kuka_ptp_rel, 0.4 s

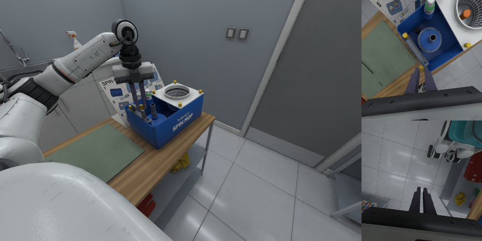R joints 115 64 -88 118 -68 105 -127, 362 -279 309, 0 1 -100, -7 100 1, 9. L joints 75 71 -52 95 -93 115 79, 427 443 259, -1 0 -100, 83 -55 -1, 17. Torso joints 390. Base. Head 34 40. Camera 140 48 568, 63 43 -65, 56 -83 0

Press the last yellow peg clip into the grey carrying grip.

R: PTP_REL {A1 -0.14, A2 0.06, A3 -0.07, A4 0.06, A5 -0.14, A6 -0.14, A7 -0.05}
R: GRIP(9.3)
L: PTP_REL {A1 2.22, A2 -1.06, A3 -5.67, A4 -0.38, A5 -0.04, A6 -3.77, A7 3.12}
L: GRIP(7.6)
SET_torso({t1 1.1})
